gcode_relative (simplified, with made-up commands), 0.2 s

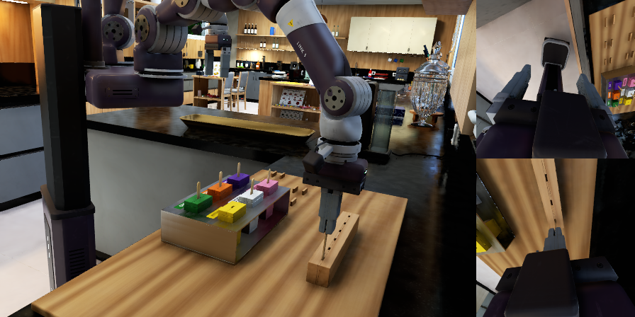R 175 -686 123, 0 1 -100, 50 -87 -1, 1. L 348 38 337, 0 0 -100, 0 -100 0, 94. Base. Camera -300 -1109 404, 53 80 -27, 84 -54 6

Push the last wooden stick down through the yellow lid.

T1 G91 G1 X-0.5 Y0.0 Z1.8 A0.0 B0.0 C0.0 S0.0
